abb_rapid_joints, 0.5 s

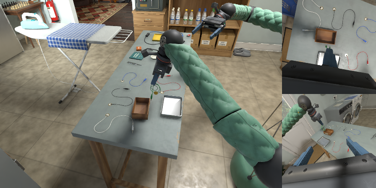R joints 61 78 -47 136 -105 39 26, 650 -257 1083, 68 62 -38, 65 -76 -6, 110. L joints 81 27 -67 91 -113 97 51, 902 54 979, 31 -4 -95, -12 -99 0, 0. Torso joints 537. Camera 880 693 1447, 10 -76 -65, -99 -10 -4
T_ROB_R: MoveAbsJ [61.1,78.5,-47.3,136.3,-105.2,38.6,26.2], vmax, fine, tool0;
T_ROB_R: g_MoveTo 110.0;
T_ROB_L: MoveAbsJ [81.5,27.3,-67.2,90.9,-113.0,97.1,50.6], vmax, fine, tool0;
T_ROB_L: g_MoveTo 0.0;
Set_torso [537.4];

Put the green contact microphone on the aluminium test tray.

T_ROB_R: MoveAbsJ [61.1,78.4,-47.4,136.3,-105.2,38.7,26.3], vmax, fine, tool0;
T_ROB_L: MoveAbsJ [79.7,27.6,-67.5,102.5,-112.5,97.7,54.0], vmax, fine, tool0;
